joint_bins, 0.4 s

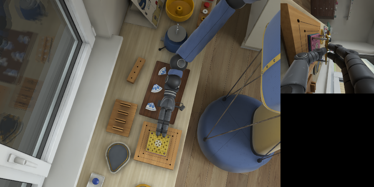R joints 18 25 -64 92 -23 16 20, 525 241 86, 9 99 -11, 1 11 99, 0, tips 0 -12 176, 15 9 178, -15 9 178. Torso joints 914. Camera 506 577 1625, 9 -32 -94, -99 -15 -5

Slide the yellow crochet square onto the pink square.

129 130 128 135 126 111 132 0 128 124 129 128 131 129 128 131 129 128
